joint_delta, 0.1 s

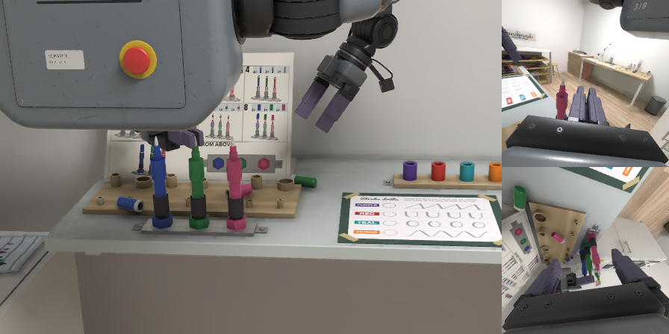R joints 95 50 -108 90 -67 41 16, 468 -215 198, -29 54 -79, -88 -47 0, 94. L joints 78 29 -119 84 -2 75 -130, 364 -1 184, -69 -72 -4, -72 69 -3, 8. Torso joints 607. Base. Camera -1018 -364 621, 93 17 -33, 17 -98 -4

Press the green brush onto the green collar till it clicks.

R501502501504499500502500 L509500485508491480499492 T499 B500500500
